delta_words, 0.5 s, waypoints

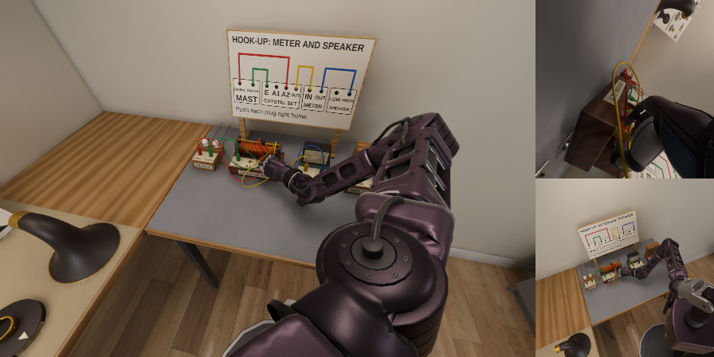R 17 497 511, -2 26 97, -100 -9 0, 13, tips 14 21 90, 14 58 91, 6 37 63, -8 33 56, -17 33 50. Base. Head -46 49. Camera 559, 0 75 66, 100 0 0

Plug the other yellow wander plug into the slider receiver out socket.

R left 16 up 98 near 101 tipnear 12 ccw 23 tipright 8 open 1t500499500i499501500m500500500l500499500 B500500500
